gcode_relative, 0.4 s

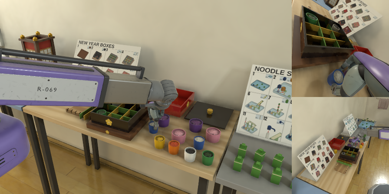R 632 -209 42, 0 -1 -100, 73 68 -1, 22, tips 15 18 122, 16 74 123, 6 36 87, -8 31 78, -18 32 70. Base. Camera -168 -598 619, 79 42 -45, 47 -88 0

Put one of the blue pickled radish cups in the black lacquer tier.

G91 G1 X-0.1 Y0.3 Z3.2 A0.0 B0.0 C0.0 S3.7
M100 (thumb) 0.6 8.2 -1.4
M100 (index) 0.5 -11.9 -1.4
M100 (middle) 0.0 -1.3 -3.0
M100 (ring) 0.0 -0.9 -3.1
M100 (little) 1.4 -1.3 -4.8
